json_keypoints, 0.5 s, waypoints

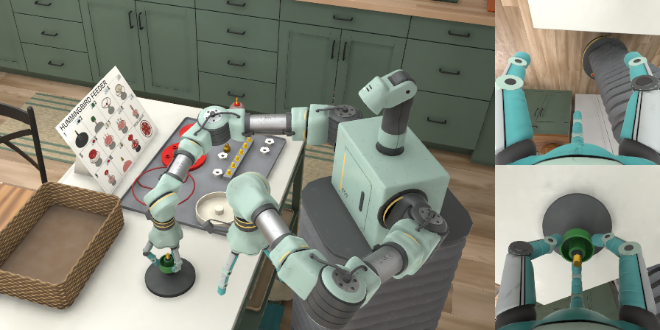R 578 -158 75, 0 0 -100, -99 14 0, 50, tips 0 -34 146, 28 16 146, -30 15 146. L 429 143 324, 0 0 -100, 0 -100 0, 142, tips 0 82 147, 71 -41 147, -71 -41 147. Base. Camera 690 1013 1362, -22 -75 -63, -96 27 1
{"right": {"points": [578.8, -158.0, 194.6, 613.0, -162.9, 74.5, 543.7, -153.4, 74.7], "thumb": [0.0, -33.5, 145.9], "index": [27.9, 16.1, 146.2], "middle": [-29.6, 15.4, 146.3]}, "left": {"points": [429.7, 143.4, 443.6, 429.5, 62.4, 323.5, 429.4, 224.5, 323.6], "thumb": [0.0, 82.0, 146.6], "index": [71.1, -41.0, 146.5], "middle": [-71.1, -41.0, 146.5]}, "base": [0.0, 0.0, 0.000]}

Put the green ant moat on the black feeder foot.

{"right": {"points": [578.4, -158.7, 187.1, 605.8, -162.0, 67.1, 550.9, -154.5, 67.2], "thumb": [0.0, -22.3, 142.4], "index": [15.8, 8.9, 141.7], "middle": [-15.7, 7.4, 141.3]}, "left": {"points": [429.4, 143.4, 443.7, 429.3, 62.4, 323.6, 429.3, 224.5, 323.7]}, "base": [0.0, -0.1, 0.000]}
